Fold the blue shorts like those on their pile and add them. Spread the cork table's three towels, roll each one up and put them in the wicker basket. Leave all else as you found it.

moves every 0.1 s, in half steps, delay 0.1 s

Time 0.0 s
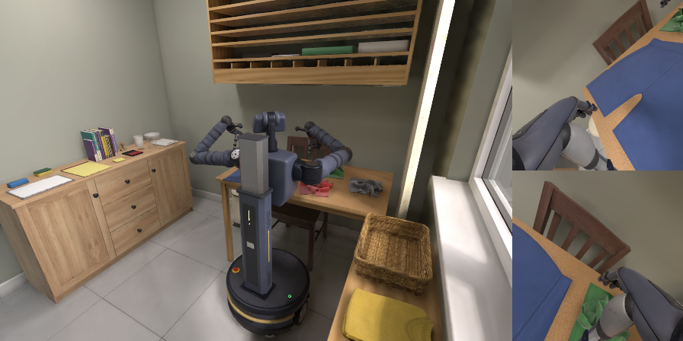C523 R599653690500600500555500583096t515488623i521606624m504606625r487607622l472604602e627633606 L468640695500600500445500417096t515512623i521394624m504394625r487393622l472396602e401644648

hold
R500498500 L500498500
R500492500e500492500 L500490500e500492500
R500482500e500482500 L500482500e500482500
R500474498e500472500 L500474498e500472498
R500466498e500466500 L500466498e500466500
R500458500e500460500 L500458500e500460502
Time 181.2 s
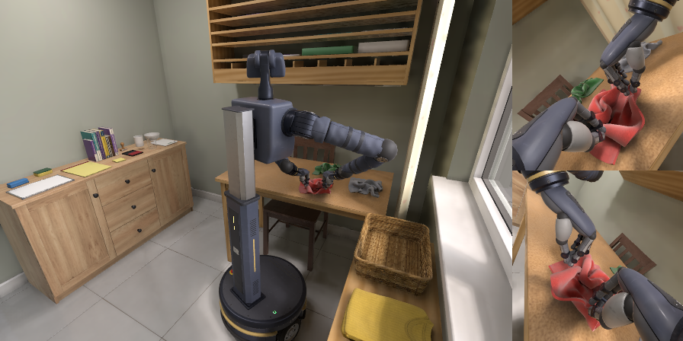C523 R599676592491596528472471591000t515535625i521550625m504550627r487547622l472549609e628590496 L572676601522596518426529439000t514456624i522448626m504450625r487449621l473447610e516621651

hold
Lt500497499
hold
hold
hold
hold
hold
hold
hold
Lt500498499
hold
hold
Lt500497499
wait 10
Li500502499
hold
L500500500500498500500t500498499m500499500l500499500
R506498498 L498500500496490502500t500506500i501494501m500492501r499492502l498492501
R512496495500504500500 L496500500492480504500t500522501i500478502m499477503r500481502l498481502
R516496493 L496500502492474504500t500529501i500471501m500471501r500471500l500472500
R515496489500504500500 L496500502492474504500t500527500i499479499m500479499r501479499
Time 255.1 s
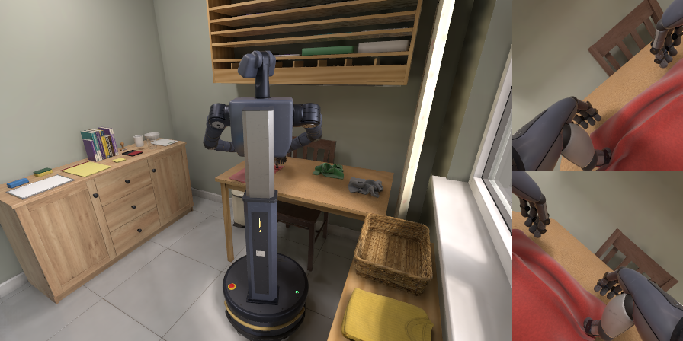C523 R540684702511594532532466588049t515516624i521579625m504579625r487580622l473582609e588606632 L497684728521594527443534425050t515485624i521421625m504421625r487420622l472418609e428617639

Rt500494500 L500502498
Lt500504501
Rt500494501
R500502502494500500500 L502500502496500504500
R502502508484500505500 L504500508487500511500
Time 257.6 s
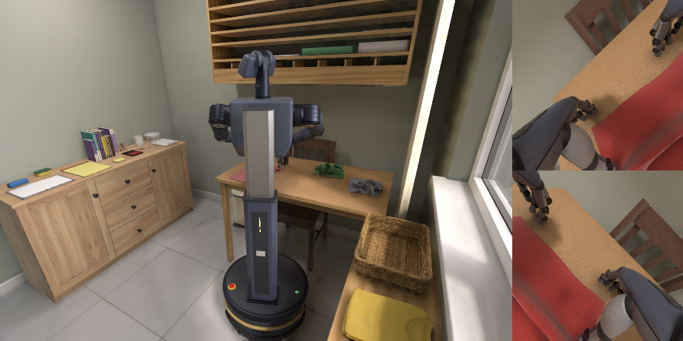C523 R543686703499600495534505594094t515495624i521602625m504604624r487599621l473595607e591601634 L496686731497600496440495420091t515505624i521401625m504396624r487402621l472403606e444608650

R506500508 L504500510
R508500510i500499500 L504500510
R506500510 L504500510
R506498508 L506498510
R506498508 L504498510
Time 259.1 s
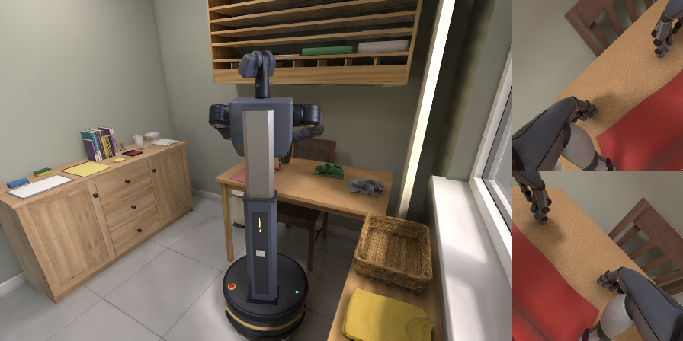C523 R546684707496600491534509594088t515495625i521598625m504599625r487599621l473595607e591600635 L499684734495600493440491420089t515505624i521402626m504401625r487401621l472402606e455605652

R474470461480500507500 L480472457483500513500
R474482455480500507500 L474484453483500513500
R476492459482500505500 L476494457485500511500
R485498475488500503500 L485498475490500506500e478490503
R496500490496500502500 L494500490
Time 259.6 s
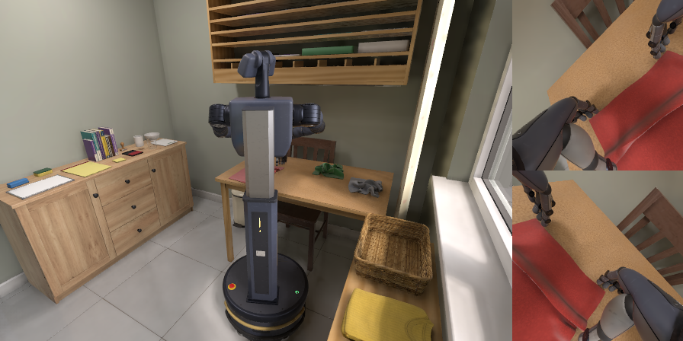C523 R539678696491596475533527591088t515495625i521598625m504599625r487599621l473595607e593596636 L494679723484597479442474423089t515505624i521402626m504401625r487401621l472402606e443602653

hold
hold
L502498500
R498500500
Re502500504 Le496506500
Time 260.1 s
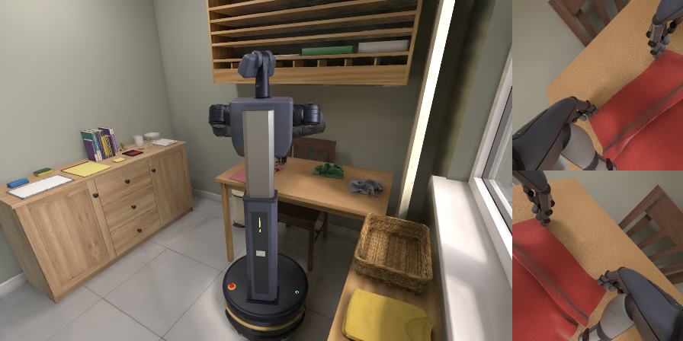C523 R539678696490596474533527590088t515495625i521598625m504599625r487599621l473595607e593596636 L494678722484596478442473423089t515505624i521402626m504401625r487401621l472402606e442601654

R500498500e506506504 L500498500e490514503
Re510512503 Le486516503
Re510514503 Le484518505
Re510518503 Le484520505
Re510520503 Le486522505
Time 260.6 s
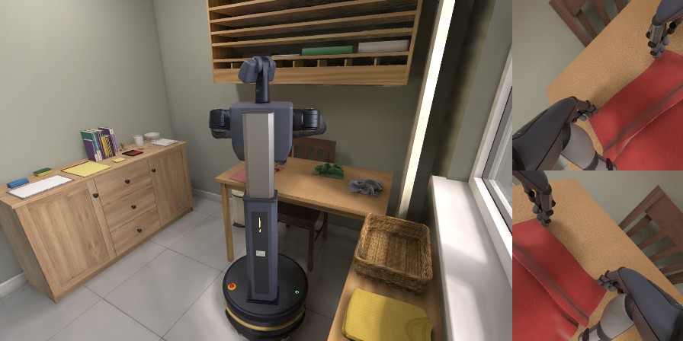C523 R539678696490596474533527590088t515495625i521598625m504599625r487599621l473595607e595598637 L494678722484596479442473423089t515505624i521402626m504401625r487401621l472402606e439604654

Re508518504 Le486522505
R500500500e508518504 L500500500e488520505
Re506518502 Le490520504
R500500500e506516502 Le492518502
Re504512502 L500500500e494514502
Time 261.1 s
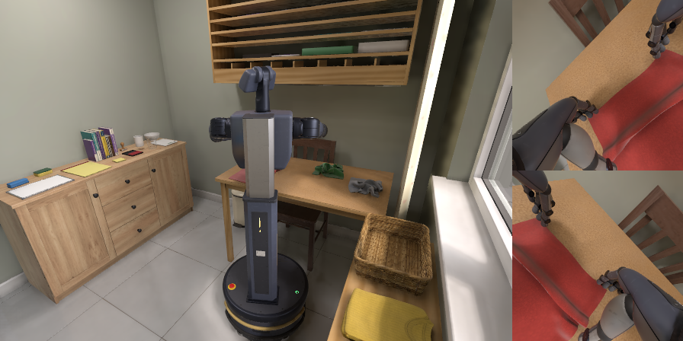C523 R539678696490596474533527590088t515495625i521598625m504599625r487599621l473595607e597603637 L494679722484596479442473423089t515505624i521402626m504401625r487401621l472402606e436610655

Le496510502
R500502500
hold
hold
hold
R496512492 L496514490
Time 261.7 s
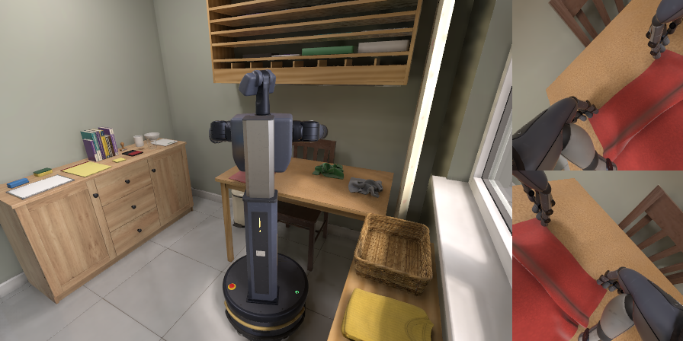C523 R539678696490596474533527590088t515495625i521598625m504599625r487599621l473595607e598605638 L494678722484596479442473423089t515505624i521402626m504401625r487401621l472402606e435612656

R493522484 L489528485498500500500
R493524486 L489528487
R498518494 L494520492
R500512498
L500504500
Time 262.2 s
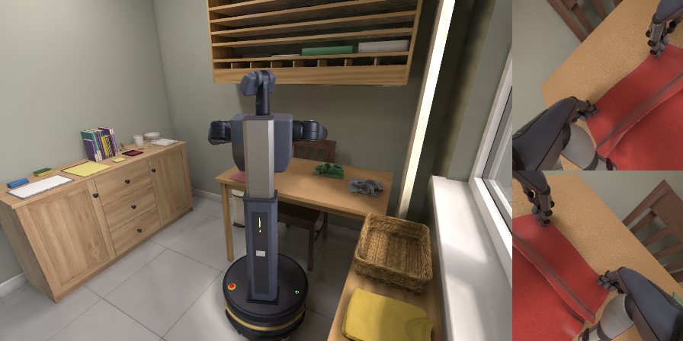C523 R537683694490596474533527590088t515495625i521598625m504599625r487599621l473595607e597608637 L492683720484596478442473423089t515505624i521401626m504401625r487401621l472402606e433615654

R504502506 L504504506500500500500
R509502514500500498500 L509504514m501501501
R511502517m501500500 L511504517502500500500i500499499
R513504519502500500500 L511504517m500498501
R511504519502500500500 L511504517
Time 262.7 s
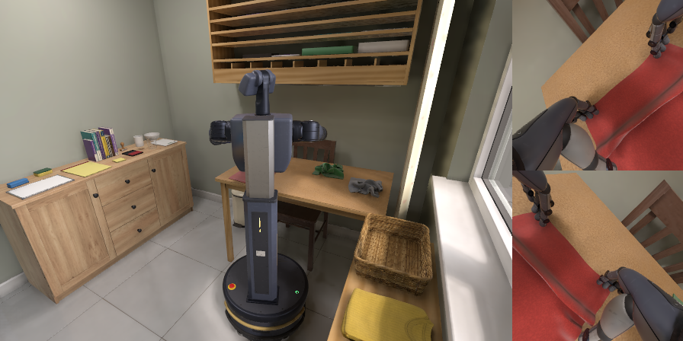C523 R539683696491596475533527591088t515495625i521598626m504598625r487599621l473595607e597608637 L493684722484597479442474423086t515505624i521404626m504404625r487401621l472402606e436615655

R511502517502500498500 L511504519502500498500i500497499m500496500
R511502517502500498500 L511504519i500497499m500495500
R511504517502500500500 L509506520i500497499m500495499
R509502518502500500500m499502501 L511504517502500500500i500497500m499494500
R509502518502500500500 L511504517m499493500
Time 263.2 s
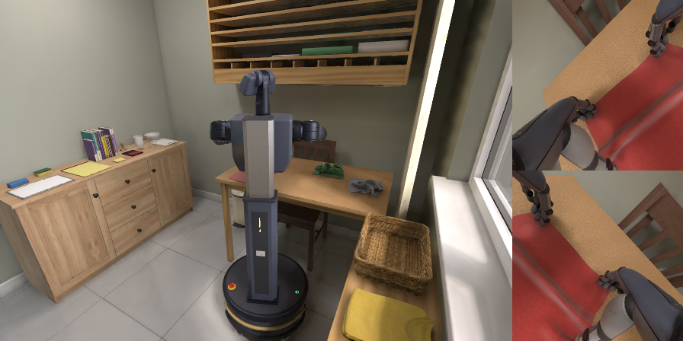C523 R542684700492597477533524591087t515495625i521597626m505597625r487599621l473595607e596608637 L496684727485597480441476423086t515505624i521402625m505405626r487401621l472402606e441615656

R509504520502500500500i500502499m499502500 L511504519502500498500
R511504519502500500500 L511504519m500494500
R511504517 L511506519m500494499
R509502518502500500500 L511504517500500500500
R507502512m500502500 L507504512
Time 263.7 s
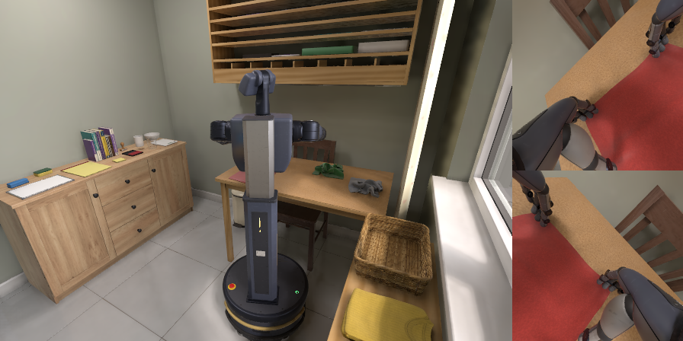C523 R544684705493597479533522592088t515495625i521598625m504598625r487599621l473595607e596609638 L499684731487598482441478422088t515505624i521401625m504403625r487401621l472402606e448615657

L502504506500500500500
Rm500502500
hold
Ri500501501
R500494500e498488506 L500496500i500499500
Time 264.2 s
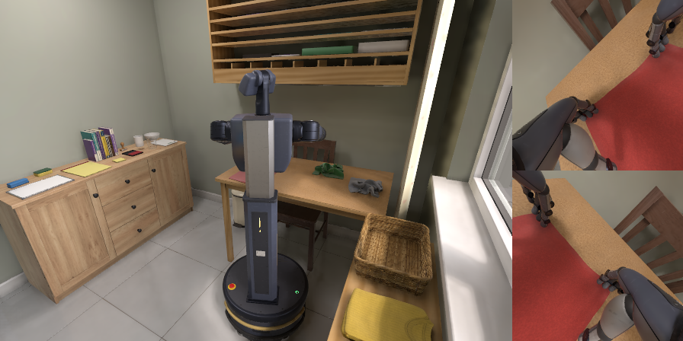C523 R545684706493598480533522592088t515495625i521599625m504598625r487599621l473595607e595609638 L500684733487598483441479422089t515505624i521401625m504401625r487401621l472402606e450615657

R498486500e502484504 L500488500m499497500
R498476498 L498478498
R498472496i500499500m500499500 L498470496i500501500m500502501
R498480498 L498478496m501504500
Li500501500
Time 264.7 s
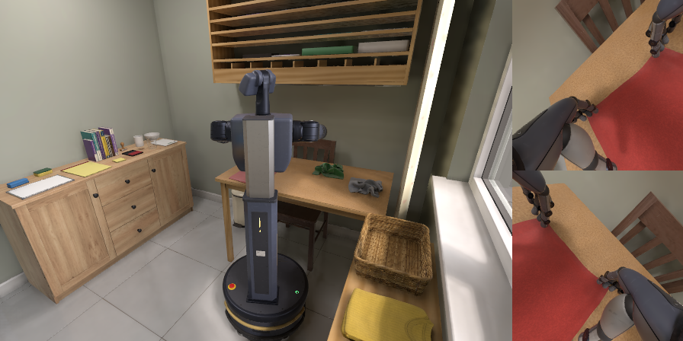C523 R545679706492598480533522592089t515495625i521599626m504599625r487599621l473596607e597605638 L499679732487598483441478422090t515505624i521401625m504399625r487401621l472402606e447613658

R500500500 Lm500502500
hold
R500496500t500504500i500497500m500496500r500495500l500495502 L500496500t500496500i500504500m500505500r500505500l500504502
R500476498t500511500i500489500m500488500r500487500l500488503 L500474500t500488500i500512500m500512500r500513500l500511503
R500456498500498500500t500511500m500488500r500487500l500487502 L502456498502498500500t500488500i500512500m500512500r500513500l500511503
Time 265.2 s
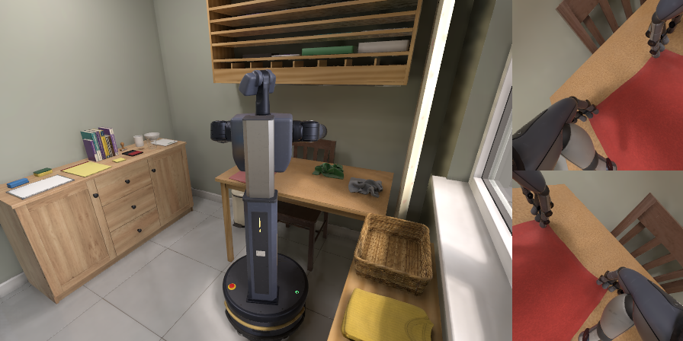C523 R545678706492598479533522592084t515498625i521596626m504596625r487596621l473592608e597605638 L499679732487598482441478422083t515502625i521404625m504404625r487404621l472405607e447613658

R508458500506486500500t500510500i500491500m500488500r500488500l499491500 L509460480506490498500t500489500i500512500m500512500r500512500l500508501e458482502
R516474497510474499500t500510500i500490500m500489500r500495500 L518474459508482496500t500489500i500511500m500511500r500505500l500506500
R520484495512468499500t500509500i500490500m500495500r500495500 L520482451510478496500t500496500i500502500m500501500r500504500l500504500
R518484497512468501500t500503500i500497500m500495500r500495500 L521484449510478496500t501486499i500507500m500503500r500504500l500504500
R518484497512468501500t500503500i500497500 L521484449510478496500t500497500i500502500m500503500r500504500
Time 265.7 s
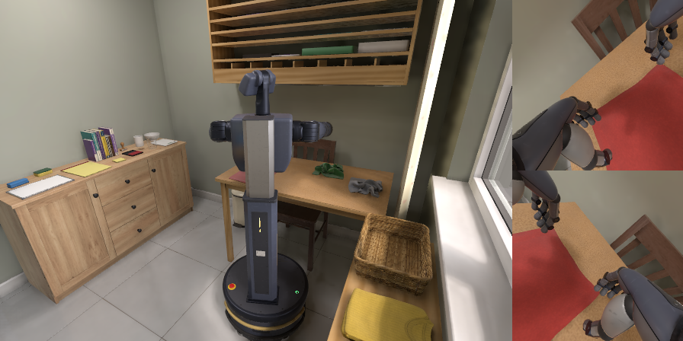C523 R548670706496599486515515598051t515514625i521579626m504580626r487581621l472579609e604601636 L503670724492599488452485414053t515487625i521420625m504419625r487419621l472418609e436610657

R518482497512468501500i500497500m500498500e539484478 L522482451510478496500t500495500i500504500m500503500
R520482495512466499500t501509499i500493499m500498499 L522484451510478496500t500503500i500499500m500502500
R520484495512466499500t500501500i500499500m500500499 L522484451510478496500t500502500i500499500
R520486497512468501500t500499500m500501500 L523484449510478496500i500499500
R520484497512468501500i500503500m500501501 L522482451510478496500
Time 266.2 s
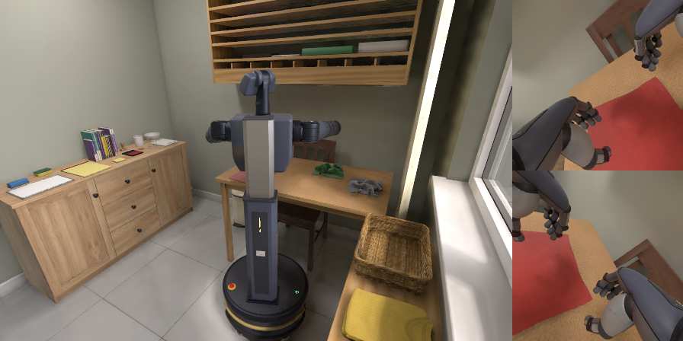C523 R553665705499600496484503599043t515519624i521575626m504577625r487578621l472580609e615598629 L509665711497600497470497405046t515483624i521422625m504423625r487422621l472420609e429611655

R520482497512468501500 L522484451510478496500
R518484497510470501500 L520484453510480496500e510506501
R512490497506482500500 L513490471506488498500
R504498500502494500500 L506496492
hold
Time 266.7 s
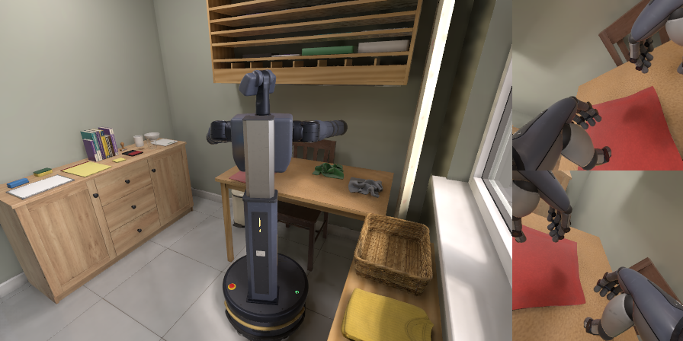C523 R557661705499600505461495592046t515516625i521577625m504578626r487578621l472580609e622596624 L514662701501600505486505401046t515483624i521422625m504423625r487422621l472420609e430614654

R500502500
hold
B500500494
B500500482
L502500500 B500500467
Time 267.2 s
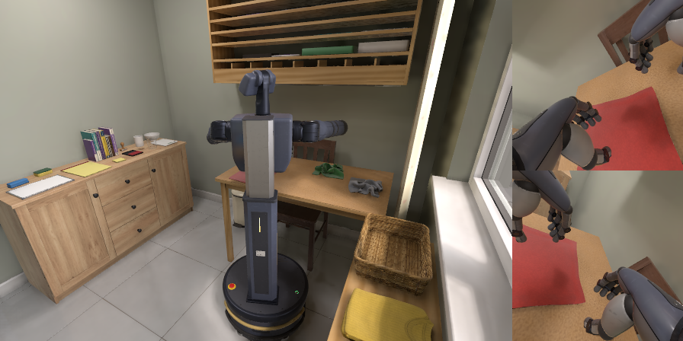C523 R559662704498600505462495592046t515516625i521578625m504578626r487578621l472580609e622596623 L515662701501600505485505401046t515483624i521422625m504423625r487422621l472420609e431613655

R504500500 B500500455
B500500445
R504498498 L504500498 B500500437
B500500430
B500500426
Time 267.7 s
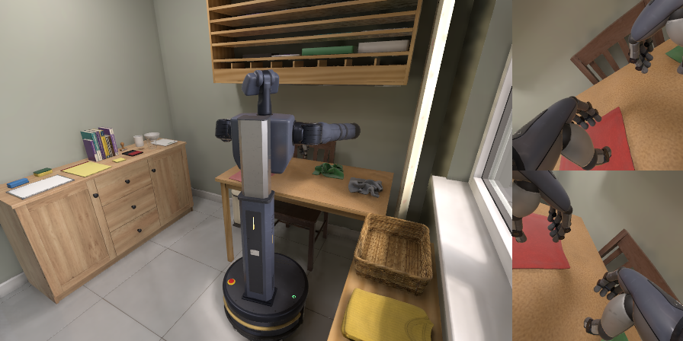C523 R588662691499600505481495598046t515516625i521578625m504578626r487578621l472580609e633596601 L544662696502600504466505406046t515483624i521422625m504423625r487422621l472420609e450614666

B500500424
R500500498 B500500425
B500500429
B500500435
B500500442
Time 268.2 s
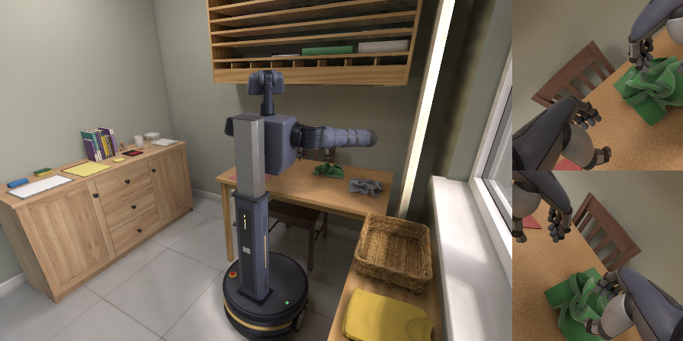C523 R622662663501600505509495600046t515516625i521578625m504578626r487578621l472580609e641596564 L582662680503600504441505419046t515483624i521422625m504423625r487422621l472420609e484614678

R498500502 B500500451
B500500463
L498500502 B500500476
R496500502 L496500502 B500500489
R496500504 L494500504
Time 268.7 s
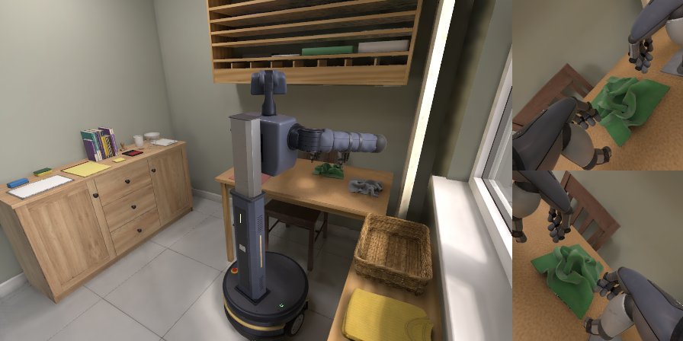C523 R637662645501600505523495597046t515516625i521578625m504578626r487578621l472580609e640596542 L599662668503600504430505429046t515483624i521422625m504423625r487422621l472420609e504614680

hold
hold
hold
R504516506500498500500t500502500i500497500m500497500r500498500l500498500 L506516504t500498500i500503500m500502500r500502500l500503500
R509530514t500505499m500498499 L510530509500498500500t500495500m500501500r500503500
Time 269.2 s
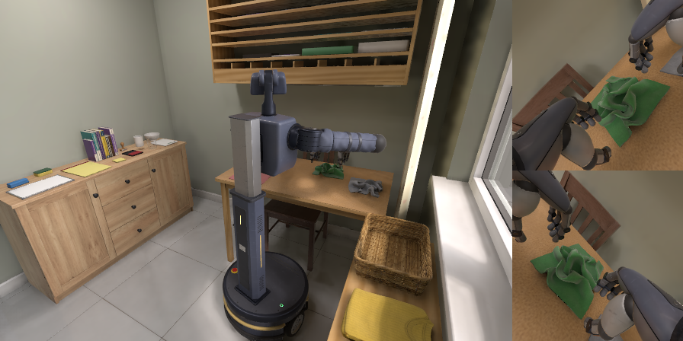C523 R637662646501600505523495597046t515516625i521577625m504578626r487578621l472579609e640596542 L599662668504600504430505429046t515483624i521422625m504423625r487422621l472420609e504614680

R511538517498498500500t500502500m500498500r500498500 L513538511t500498500m500502500
R513536519498496500500m500499500 L513538511498498502500t500493499i500503500m500502500
R511538517 L513538511498496502500t500501500i500501500m500501500
R511536517500498500500 L512536509i500499500
R511536515500498500500 L510536509500498500500i500499500
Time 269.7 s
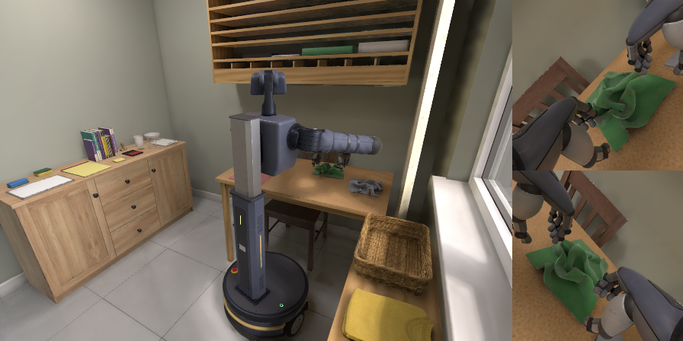C523 R639672651501600504520496598041t515519625i521575625m504575625r487576621l472578609e638601548 L602672672502600502432503427038t515479624i521426625m504425625r487425621l472423609e507618677

R511536517500496500500 L511536511500498500500
R511536517 L513536511500498500500e512508491
R511536515500498500500 L513536511500498500500
R506534510 L508532508
R502530502e493510512 L500530502
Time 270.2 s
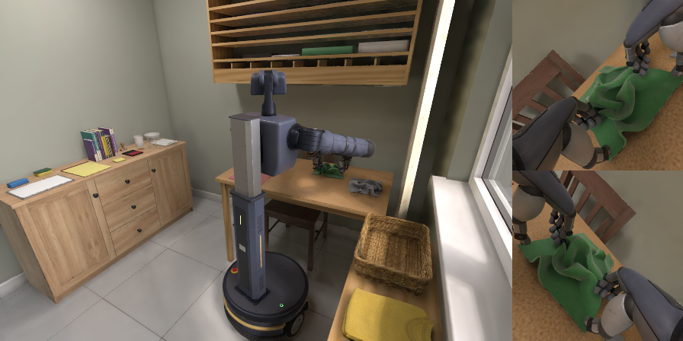C523 R642682655500600503518497598041t515519625i521575625m504575625r487575621l472578609e635607554 L606682675502600502433503426041t515481624i521425626m504425625r487425621l472423609e510621675

R500522500 L498522500
R500514500 L500516498
R500512498 L500510498
R500508498498500500500i500501500
Li500499500
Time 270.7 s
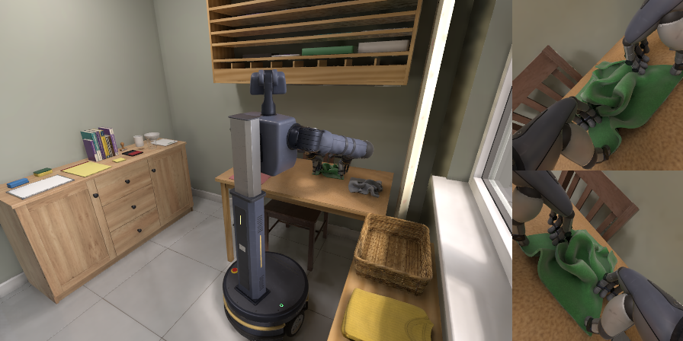C523 R642686655501600504518496598041t515519625i521574625m504575625r487575621l472578609e634609556 L605687674502600503433503426040t515481624i521426625m504425625r487425621l472423609e510623673

Lt500501500
Rt500504500i500497500m500496500r500496500l500496500 Lt500496500i500504500m500504500r500504500l500505500
R500506496504500500500t500505500i500496500m500495500r500495500l500495500 Lt500495500i500505500m500505500r500505500
R500506496508500498500t500505500m500495500r500495500 Li500505500r500505500l500506500
R500506496506500498500t500505500i500496500m500495500r500495500l500495500 Lt500495500i500505500m500505500r500505500l500505500
Rt500505500i500496500m500495500r500495500l500495500 Li500505500m500505500r500505500l500505500
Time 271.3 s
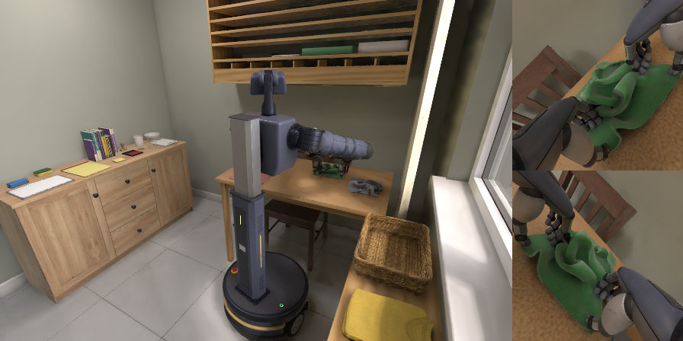C523 R642686655502600508518492598034t515522625i521572625m504570625r487570621l472573609e634609555 L605687674502600502433503426033t515478624i521430625m504430625r487430621l472429609e510623673

R500506498t500506500i500495500m500495500r500495500l500495500 Lt500495500i500506500m500505500r500505500l500505500
Rt500506500i500495500m500495500r500495500l500495500 Lt500495500i500506500m500505500r500505500l500505500
Rt500506500i500494500m500495500r500495500l501494500 Lt500494500i500506500m500505500r500505500l500505500
Rt500507500i500494500m500494500r500495500l501494500 Lt500494500i500506500m500505500r500505500l500505500
Rt500507500i500493500m500494500r500495500l500494500 Lt500494500i500506500m500505500r500505500l500505500
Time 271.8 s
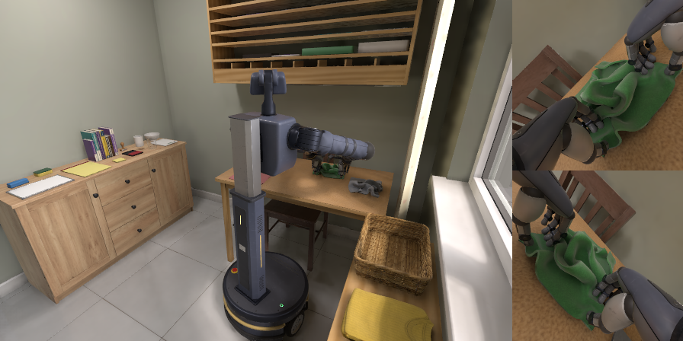C523 R642686655502600508518492598022t515528625i521568626m504562626r487562621l472564609e634610554 L605687674502600502433503426019t515472625i521439626m504438625r487438621l472437609e510623673

Rt500508499i500492499m500494499r500495500l500495500 Lt500493499i500507499m500505500r500505500l500505500
Rt500508499i500492499m500494499r500495500l500494500 Lt500493499i500507499m500505500r500505500l501505500
Rt500508499i500492499m500495500r500495500l500494500 Lt500493500i500507500m500505500r500505500l501505500
Ri500493499m500496500r500495500l500494500 Lt500495500i500505500m500506500r500505500l500505500
Rt500506499i500493499m500495500r500495500l500494500 Lt500493499i500507498m500506499r500505500l500505500
